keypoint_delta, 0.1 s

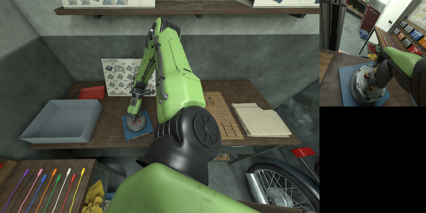R -139 580 359, 0 100 -8, -41 -7 -91, 9, tips 17 30 107, 17 64 108, 6 43 74, -10 40 66. Base. Head -66 52. Camera 691, 0 79 61, 100 0 0

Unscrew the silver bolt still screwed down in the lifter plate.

R500508498498499504502502512t501503499i501495498m500500498r500500498 B500500500
